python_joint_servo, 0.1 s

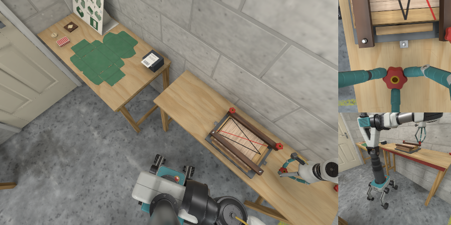R joints 85 110 -70 116 -84 97 -115, 301 -509 965, 3 -2 -100, 53 -85 3, 30, tips 0 -21 197, 18 12 199, -18 12 198. Torso joints 288. Base. Head 20 69. Camera 102 7 1787, 34 13 -93, 34 -94 -1
arm.servo_j([1.489, 1.919, -1.216, 2.020, -1.459, 1.693, -2.010])
arm.gripper.move(0.030)
arm.move_thumb(0.000, -0.021, 0.197)
arm.move_index(0.018, 0.012, 0.199)
arm.move_middle(-0.018, 0.012, 0.198)
torso.move(0.288)
base.move(0.000, 0.000, 0.000)
head.move(0.342, 1.196)

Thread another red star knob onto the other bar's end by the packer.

arm.servo_j([1.513, 1.912, -1.226, 2.091, -1.437, 1.713, -2.359])
arm.gripper.move(0.051)
arm.move_thumb(0.000, 0.018, 0.181)
arm.move_index(-0.032, -0.023, 0.167)
arm.move_middle(0.031, -0.022, 0.167)
